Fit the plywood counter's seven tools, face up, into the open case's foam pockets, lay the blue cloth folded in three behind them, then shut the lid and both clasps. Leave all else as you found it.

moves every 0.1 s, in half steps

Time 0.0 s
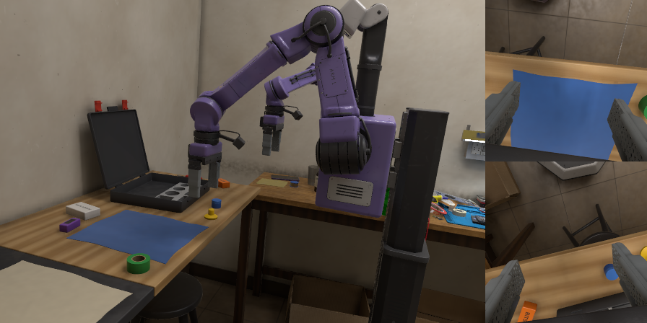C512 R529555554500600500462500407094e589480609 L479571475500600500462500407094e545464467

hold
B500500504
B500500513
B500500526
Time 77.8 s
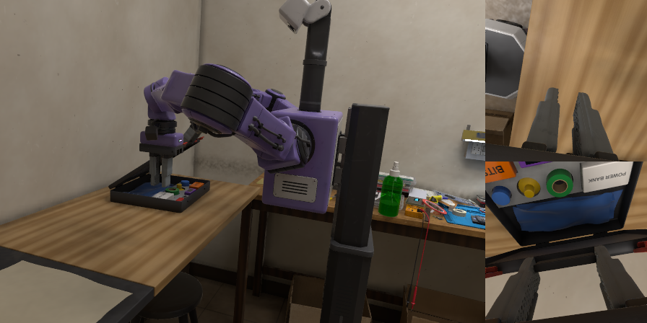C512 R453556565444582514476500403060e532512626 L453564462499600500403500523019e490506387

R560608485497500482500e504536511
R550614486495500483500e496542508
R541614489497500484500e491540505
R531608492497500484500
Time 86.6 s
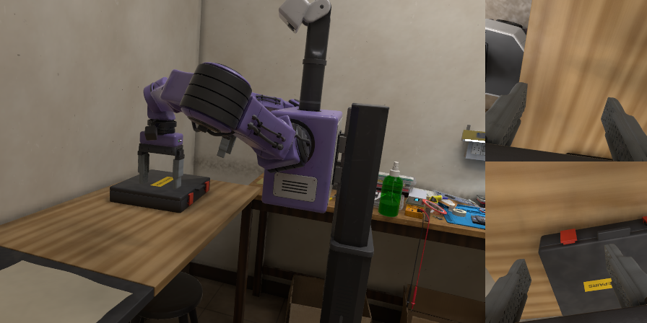C512 R486565579475597506477500403080e559521635 L452564462500600499403500523080e490505388

hold
hold
hold
hold
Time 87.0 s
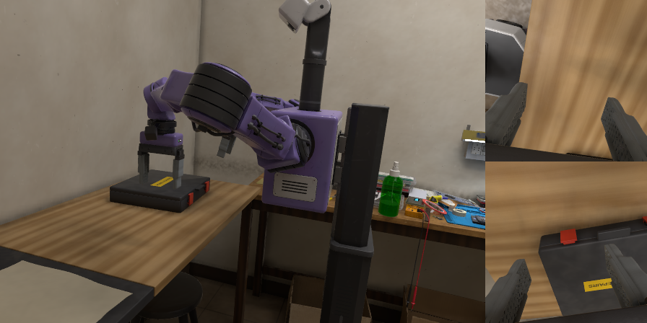C512 R486565579475597506477500403080e559521635 L452564462500600499403500523080e490505388

done
